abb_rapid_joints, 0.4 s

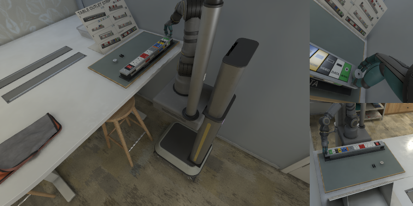R joints 67 2 15 113 31 37 -52, 372 -290 1076, 0 1 -100, 94 -34 0, 30, tips 13 18 104, 18 61 106, 4 60 105. Torso joints 585. Base. Camera -219 618 1607, 42 -48 -77, -80 -59 -6
MoveAbsJ [67.1,2.1,15.5,113.2,31.3,36.6,-52.3], vmax, fine, tool0;
g_MoveTo 29.9;
Set_thumb [12.6,18.0,104.3];
Set_index [17.5,60.7,105.5];
Set_middle [3.5,60.3,105.2];
Set_torso [584.7];
Set_base [0.0,0.0,0.0];

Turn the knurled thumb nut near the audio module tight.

MoveAbsJ [65.4,-2.1,16.5,117.3,31.2,35.5,-49.4], vmax, fine, tool0;
g_MoveTo 30.1;
Set_thumb [12.4,18.0,104.2];
Set_index [17.5,60.8,105.5];
Set_middle [3.6,60.5,105.3];
Set_base [-0.1,-0.1,0.0];
